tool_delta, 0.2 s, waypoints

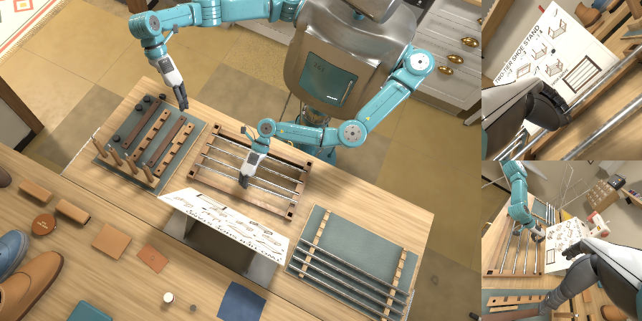R -157 918 667, 0 100 0, 53 0 -85, 96, tips 15 -12 123, 21 106 124, 4 106 125. L 78 1203 485, -7 96 -27, 39 28 88, 7, tips 15 -35 124, 21 -57 125, 4 -57 125. Base. Camera 1271, 5 90 43, 100 -5 0

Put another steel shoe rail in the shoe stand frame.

R499500501500500501500t500500500 L500503510500500500493t502487496i500507498m500504498 B500500500
